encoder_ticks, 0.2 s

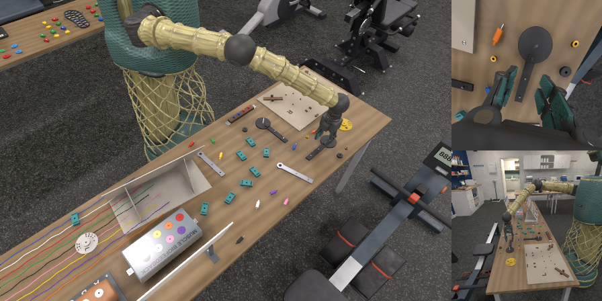R joints 103 8 33 55 -40 -59 -44, 971 -107 85, -1 0 -100, 94 -35 -1, 46. Torso joints 687. Base. Camera 1001 -1180 1232, -28 54 -79, 88 47 0
3224,2134,2426,2675,1588,1376,1549,46,687,0,0,2048

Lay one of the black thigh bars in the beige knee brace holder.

3216,2130,2422,2671,1586,1387,1551,46,687,0,0,2048
